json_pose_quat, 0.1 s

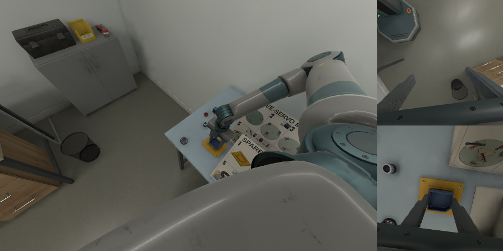R 375 -321 43, 0 0 -100, -96 -29 0, 57. L 466 530 433, 0 0 -100, 0 100 0, 128. Base. Head -25 57. Camera 117 -29 781, 49 -23 -84, -43 -90 0
{"right": {"position": [0.375, -0.321, 0.043], "rotation": [0.001, 0.804, -0.595, 0.000], "gripper": 0.057}, "left": {"position": [0.466, 0.530, 0.433], "rotation": [0.001, 0.000, -1.000, 0.001], "gripper": 0.128}, "base": [0.000, 0.000, 0.000], "head": [-0.441, 1.000]}

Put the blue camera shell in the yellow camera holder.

{"right": {"position": [0.376, -0.322, 0.034], "gripper": 0.047}, "head": [-0.439, 1.000]}
